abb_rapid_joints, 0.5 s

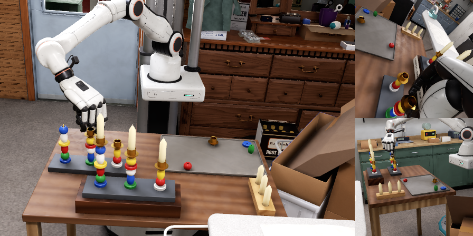R joints 40 49 61 8 97 -139, 641 -315 167, 0 2 -100, 51 86 2, 15, tips 16 40 176, 27 91 178, 10 63 99, -14 59 88, -31 58 79. Torso joints 536. Camera 1935 -219 874, -88 14 -45, 12 99 8
MoveAbsJ [40.0,49.0,60.7,8.5,96.7,-138.6], vmax, fine, tool0;
g_MoveTo 15.3;
Set_thumb [16.0,40.1,175.9];
Set_index [26.9,90.6,178.0];
Set_middle [9.6,62.8,98.8];
Set_ring [-14.2,58.9,87.8];
Set_little [-31.0,58.4,79.0];
Set_torso [535.7];

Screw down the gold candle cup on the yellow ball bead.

MoveAbsJ [40.0,49.0,60.8,8.5,96.6,-138.6], vmax, fine, tool0;
g_MoveTo 0.0;
Set_thumb [10.2,59.4,175.0];
Set_index [35.0,72.1,175.5];
Set_middle [9.6,62.8,98.4];
Set_ring [-14.2,58.9,88.0];
Set_little [-30.3,58.4,78.5];
